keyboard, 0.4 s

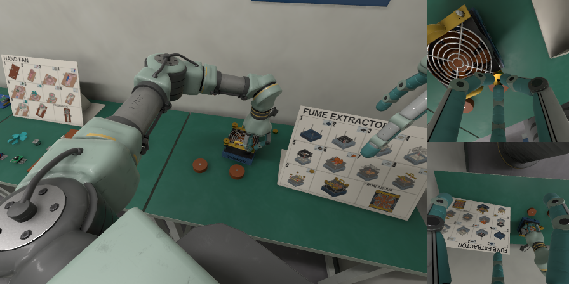R 305 211 217, 0 100 0, -79 0 62, 142, tips 0 -82 147, 71 41 147, -71 41 147. L 147 536 491, 0 100 0, 94 0 -34, 11, tips 0 12 144, 11 -8 145, -13 -6 145. Base. Head 38 46. Camera 644, 0 72 69, 100 0 0

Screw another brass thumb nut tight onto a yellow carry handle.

L> e51 x10
